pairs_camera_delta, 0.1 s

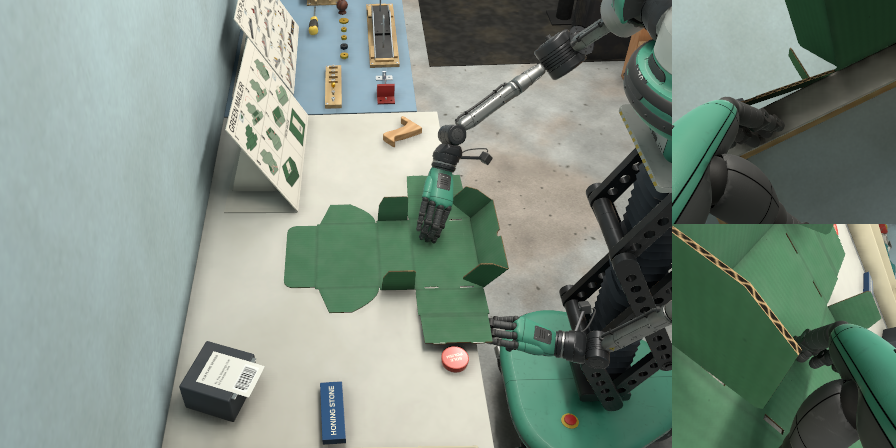R 234 -5 1835, -32 70 63, 1 67 -74, 96, tips 14 -15 121, 21 106 124, 4 106 125, -13 107 122, -28 104 102. L 359 253 1671, -66 27 70, 71 54 46, 96, tips 15 12 123, 21 -104 125, 4 -106 125, -13 -103 123, -28 -104 102. Base. Camera 2085, -4 -72 -69

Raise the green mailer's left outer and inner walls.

R: position x=+2 y=+8 z=+11 rotation rx=+0.8 ry=+0.4 rz=-0.5 grip=-5 thumb thumb_x=+4 thumb_y=+7 thumb_z=+2 index index_x=+3 index_y=-15 index_z=+4 middle middle_x=+0 middle_y=+0 middle_z=+0 ring ring_x=+0 ring_y=+0 ring_z=+0 little little_x=+0 little_y=+0 little_z=+0 | L: position x=-8 y=-15 z=-14 rotation rx=+1.3 ry=+1.6 rz=+0.4 thumb thumb_x=+0 thumb_y=+0 thumb_z=+0 index index_x=+0 index_y=-2 index_z=+0 middle middle_x=+0 middle_y=+0 middle_z=+0 ring ring_x=-2 ring_y=-10 ring_z=-3 little little_x=+0 little_y=+0 little_z=+0 | base forward=+0 left=+0 turn_left=+0.0
